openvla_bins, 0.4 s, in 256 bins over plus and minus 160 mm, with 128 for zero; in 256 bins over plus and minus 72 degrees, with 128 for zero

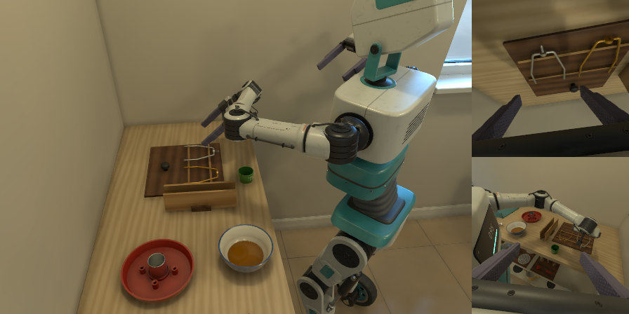R 344 -305 1280, -75 66 -4, -45 -46 76, 128. L -124 -96 1454, -71 59 38, 8 61 -79, 125. Base. Camera 930, 0 -79 -61

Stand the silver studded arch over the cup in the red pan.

128 128 128 128 128 128 255 125 142 141 128 126 127 249 128 128 128
